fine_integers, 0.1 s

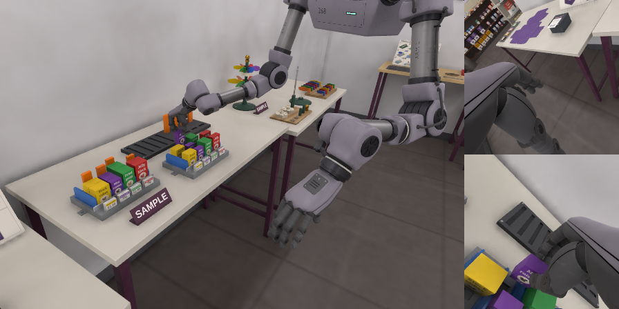R 487 -371 135, -9 -7 -99, 52 -85 1, 18, tips 15 29 124, 22 62 125, 5 61 125, -12 42 56, -28 39 52. L 487 386 220, 0 0 -100, -100 0 0, 96, tips 15 12 123, 26 -105 124, 5 -106 125, -16 -106 122, -40 -102 103. Base. Camera 863 748 660, -44 -76 -47, -88 48 4
48692,-37105,13497,29827,8420,-1677,1790,1517,2876,12377,2177,6188,12524,500,6144,12510,-1169,4186,5573,-2759,3947,5153,48704,38634,21965,-22215,22212,3,9600,1504,1200,12308,2592,-10544,12443,500,-10620,12530,-1612,-10634,12168,-3972,-10203,10318,0,0,0

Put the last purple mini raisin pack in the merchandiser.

48876,-37039,12918,29819,8415,-1646,333,1609,3943,12118,2135,5629,12344,500,5697,12310,-1156,4191,5566,-2726,3916,5228,48714,38621,21967,-22215,22214,-1,9600,1500,1195,12310,2592,-10540,12445,500,-10616,12531,-1612,-10634,12168,-3972,-10201,10319,-4,-5,0
